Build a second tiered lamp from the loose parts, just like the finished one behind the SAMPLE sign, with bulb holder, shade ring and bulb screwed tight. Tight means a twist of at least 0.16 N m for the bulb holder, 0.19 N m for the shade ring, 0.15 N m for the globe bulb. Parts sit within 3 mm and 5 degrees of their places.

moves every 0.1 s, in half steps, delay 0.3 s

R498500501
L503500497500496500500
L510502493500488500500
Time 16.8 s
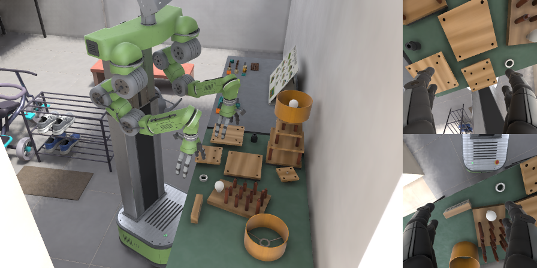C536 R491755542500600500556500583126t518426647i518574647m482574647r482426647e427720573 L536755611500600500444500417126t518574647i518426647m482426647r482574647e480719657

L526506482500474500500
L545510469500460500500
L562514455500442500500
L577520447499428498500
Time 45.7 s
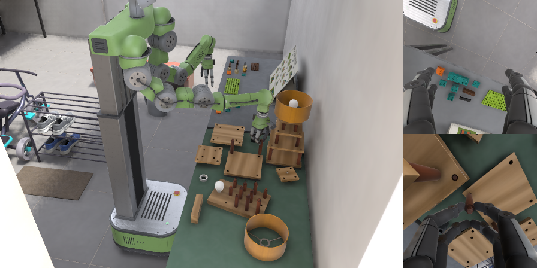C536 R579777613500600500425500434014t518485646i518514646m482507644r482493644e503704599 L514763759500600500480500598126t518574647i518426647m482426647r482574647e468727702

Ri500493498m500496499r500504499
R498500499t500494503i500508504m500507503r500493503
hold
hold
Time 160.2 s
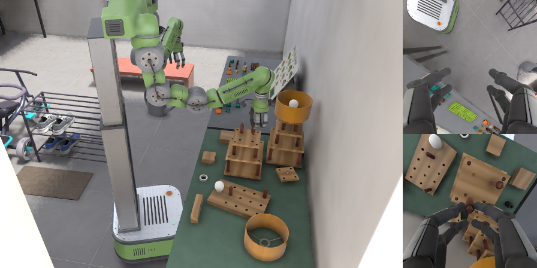C536 R571735596500600500480500598014t518485647i518515647m482511645r482489645e499697587 L465741769500600500448500585069t518543647i518457647m482457646r482543647e441704701

Rt500503499i500495499m500499500r500501500
R497506497t500504499i500493498m500497499r500503499
Rt500505499i500492498m500496499r500504499
hold
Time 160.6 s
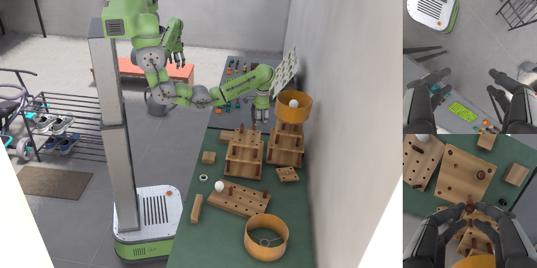C536 R572740603499600500480500598015t518485646i518516647m482513646r482486646e500700589 L465741770500600500448500585069t518543647i518457647m482457646r482543647e441704701

R499500498t500503499i500495498m500501500r500499500
R501506498i500496499m500503501r500497501
R501512498t500502499i500497499
R499514498i500498499m500503501r500497501
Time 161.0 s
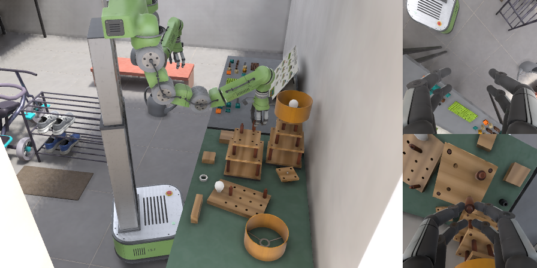C536 R572740603500600500480500598014t518485647i518515647m482510645r482489645e500700589 L465741769500600500448500585069t518543647i518457647m482457646r482543647e441704701

R499514498t500502499
R498510499
R498508499m500501500
R498508499i500496499m500499500
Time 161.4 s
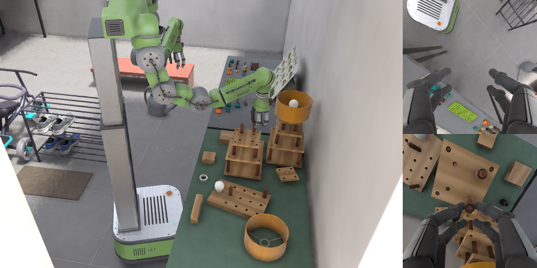C536 R573743603500600500480500598015t518485647i518516647m482513646r482486646e500701589 L465741769500600500448500585069t518543647i518457647m482457646r482543647e441704701

R498508499t500503499i500495498r500502499
R498512499i500494498m500498499
R499512498
R499508498i500495499
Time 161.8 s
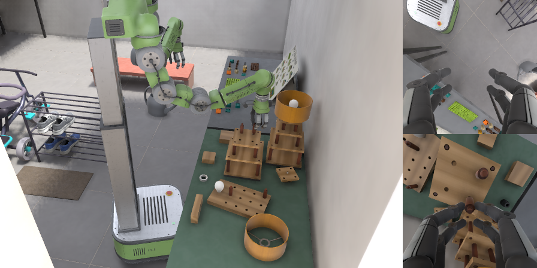C536 R573745603500600500480500598015t518485646i518516647m482514646r482485646e499702589 L465741769500600500448500585069t518543647i518457647m482457646r482543647e441704701

hold
Rt500504499m500499500r500501500
hold
Rt500503499i500496499
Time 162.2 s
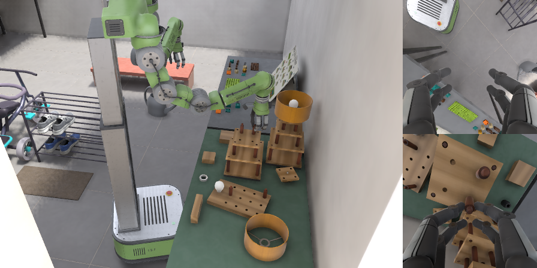C536 R573747603500600500480500598015t518485646i518515647m482512645r482487645e499703589 L465741769500600500448500585069t518543647i518457647m482457646r482543647e441704701

Rt500501500i500499500m500501500r500499500
Rt500499500i500501500
Rt500498500m500502500r500498500
Rt500498500i500502500m500503500r500497500
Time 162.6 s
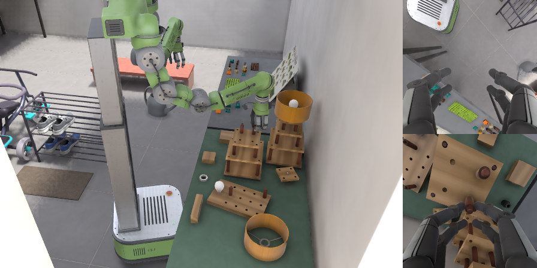C536 R573747603500600500480500598015t518485647i518516647m482511645r482487645e499703589 L465741769500600500448500585069t518543647i518457647m482457646r482543647e441704701

Rt500497500i500502500m500504500r500496500
Rt500495500i500506500m500506501r500494501
Ri500505499m500506501
Rm500505501r500496501
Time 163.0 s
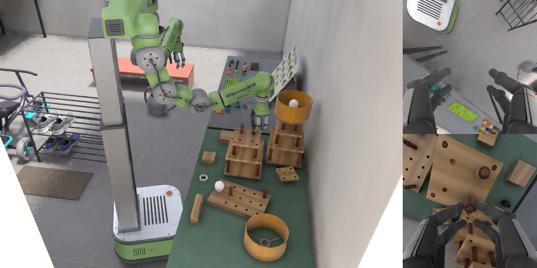C536 R573747603500600500480500598021t518481647i518518647m482515645r482484645e499703589 L465741769500600500448500585069t518543647i518457647m482457646r482543647e441704701

hold
Rm500502501r500498501
hold
Rm500501500
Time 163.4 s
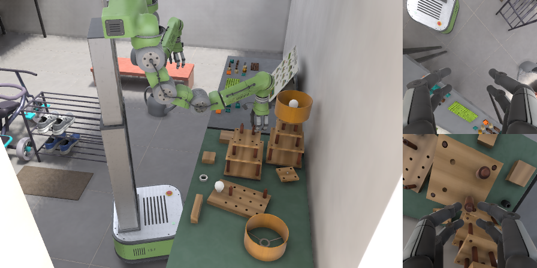C536 R573747603500600500480500598029t518478647i518522646m482521647r482479647e499703589 L465741769500600500448500585069t518543647i518457647m482457646r482543647e441704701

hold
R497496497
R497486497
R498476499
R498464499
R496458495
R493460483
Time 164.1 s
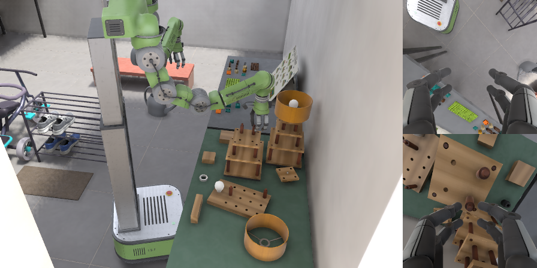C536 R573744603500600500480500598029t518478647i518522646m482522646r482478647e499702589 L465741769500600500448500585069t518543647i518457647m482457646r482543647e441704701

R488472464
R478494436
R469518411
R457540394
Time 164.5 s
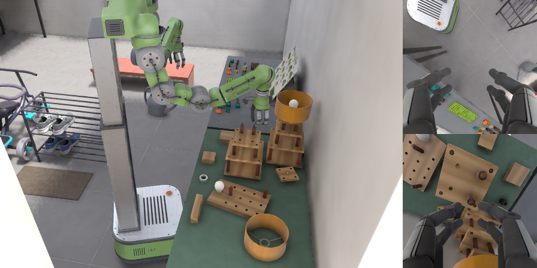C536 R572737600500600500480500598029t518478647i518523646m482522646r482478647e499699588 L465741770500600500448500585069t518543647i518457647m482457646r482543647e441704701

R450552387
R440564392
R436568400
R435574402
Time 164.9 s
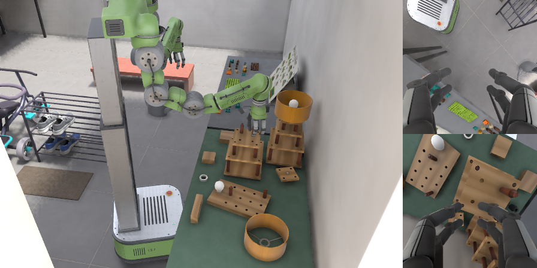C536 R564744579500600501480499598029t518478647i518523646m482522646r482478647e490705579 L465741769500600500448500585069t518543647i518457647m482457646r482543647e441704701

R437574401
R441578402
R449578406
R460580424
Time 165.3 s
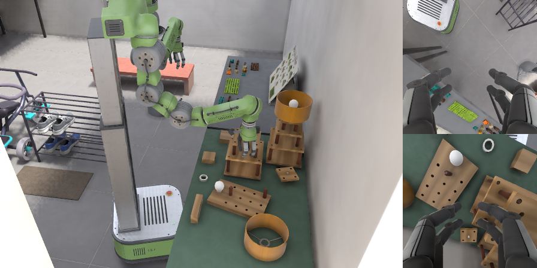C536 R549761556500600501480499598029t518478647i518523646m482522646r482478647e477713574 L465741769500600500448500585069t518543647i518457647m482457646r482543647e441704701

R473574447
R486558473
R495538489
R499518498
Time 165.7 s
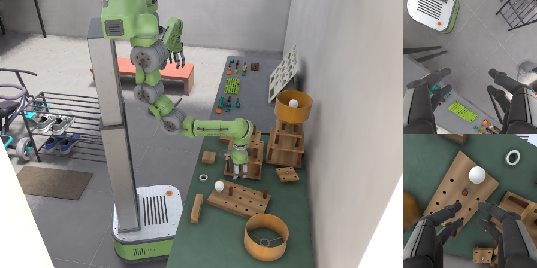C536 R542775543500600501480499598029t518478647i518523646m482522646r482478647e471718571 L465741769500600500448500585069t518543647i518457647m482457646r482543647e441704701

hold
hold
hold
R498510499
